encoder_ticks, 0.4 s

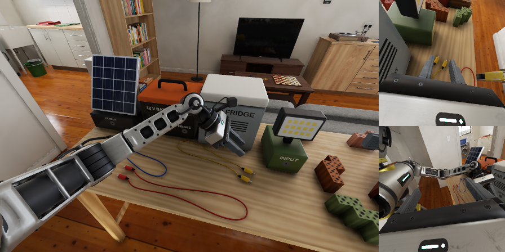R joints 9 30 33 138 -54 88 -22, 263 -170 354, 10 99 -7, 99 -10 -5, 110. L joints 53 18 -50 81 -95 70 -48, 498 -48 129, 0 -77 -64, -100 1 -2, 36. Torso joints 407. Base. Camera 123 22 492, 76 20 -62, 25 -97 0
2152,2391,2420,3621,1436,3045,1802,110,2646,2249,1480,2967,969,2843,1497,36,407,0,0,2048

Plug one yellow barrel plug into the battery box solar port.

2152,2391,2420,3621,1436,3045,1801,110,2658,2163,1442,2801,966,2831,1388,36,407,0,0,2048
